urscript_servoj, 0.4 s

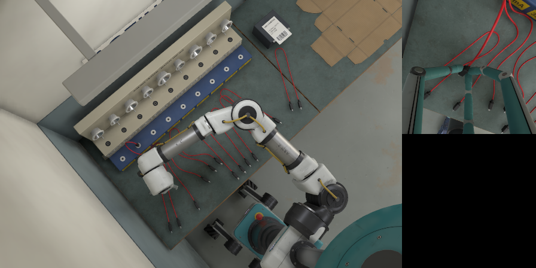R joints 113 8 -103 83 -77 80 -7, 536 117 78, 3 0 -100, -19 -98 0, 4, tips 0 -19 198, 3 1 199, -4 1 201. Torso joints 229. Base. Camera 381 68 1525, 12 -13 -98, -76 -64 0
servoj([1.9707, 0.1429, -1.8050, 1.4406, -1.3423, 1.4023, -0.1298])
rq_move(249)
set_thumb([0.000, -0.019, 0.198])
set_index([0.003, 0.001, 0.199])
set_middle([-0.004, 0.001, 0.201])
set_torso([0.229])
set_base([0.000, 0.000, 0.0000])

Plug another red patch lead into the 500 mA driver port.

servoj([2.0311, 0.2093, -1.8200, 1.5508, -1.6269, 1.2171, -0.4175])
rq_move(198)
set_thumb([0.000, 0.006, 0.189])
set_index([-0.029, -0.017, 0.180])
set_middle([0.032, -0.019, 0.179])
set_base([0.000, 0.000, 0.0002])
